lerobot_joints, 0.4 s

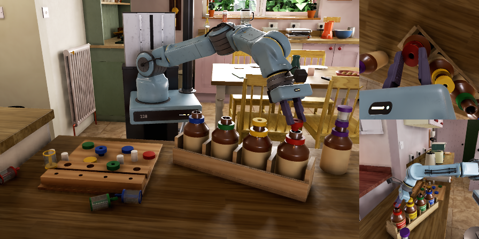R joints -47 69 -68 52 -91 -63 -3, 778 316 200, 54 15 -83, 28 -96 1, 27. Torso joints 467. Base. Camera 1453 -63 464, -93 13 -35, 13 99 1
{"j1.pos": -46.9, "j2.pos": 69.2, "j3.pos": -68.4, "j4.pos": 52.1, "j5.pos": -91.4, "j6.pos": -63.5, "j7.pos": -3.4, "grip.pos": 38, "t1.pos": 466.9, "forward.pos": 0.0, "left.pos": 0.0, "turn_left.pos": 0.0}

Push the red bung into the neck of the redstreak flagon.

{"j1.pos": -47.0, "j2.pos": 70.4, "j3.pos": -68.2, "j4.pos": 52.8, "j5.pos": -90.9, "j6.pos": -61.5, "j7.pos": -4.8, "grip.pos": 28, "t1.pos": 466.9, "forward.pos": -0.2, "left.pos": 0.0, "turn_left.pos": 0.0}
